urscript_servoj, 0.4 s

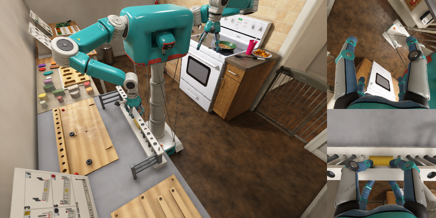R joints 59 74 -89 124 -112 64 111, 329 -323 139, 0 -1 -100, -73 69 -1, 51, tips 0 -33 123, 32 0 123, 0 32 123, -31 0 123. L joints 97 57 -63 122 -67 96 -2, 330 151 446, 0 0 -100, 0 -100 0, 126, tips 0 73 123, 73 0 123, 0 -73 123, -73 0 123. Torso joints 666. Base. Camera 943 -499 764, -62 37 -69, 50 87 3
servoj([1.0350, 1.2915, -1.5504, 2.1624, -1.9505, 1.1152, 1.9373]) # right
rq_move(151) # right
set_thumb([0.000, -0.033, 0.123]) # right
set_index([0.032, 0.000, 0.123]) # right
set_middle([0.000, 0.032, 0.123]) # right
set_ring([-0.031, 0.000, 0.123]) # right
servoj([1.6863, 0.9946, -1.1012, 2.1304, -1.1718, 1.6721, -0.0295]) # left
rq_move(0) # left
set_thumb([0.000, 0.073, 0.123]) # left
set_index([0.073, 0.000, 0.123]) # left
set_middle([0.000, -0.073, 0.123]) # left
set_ring([-0.073, 0.000, 0.123]) # left
set_torso([0.666])
set_base([0.000, 0.000, 0.0000])

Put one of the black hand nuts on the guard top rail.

servoj([1.0359, 1.2931, -1.5495, 2.1651, -1.9500, 1.1166, 1.9382]) # right
rq_move(129) # right
set_thumb([0.000, -0.038, 0.123]) # right
set_index([0.039, 0.000, 0.123]) # right
set_middle([0.000, 0.039, 0.123]) # right
set_ring([-0.038, 0.000, 0.123]) # right
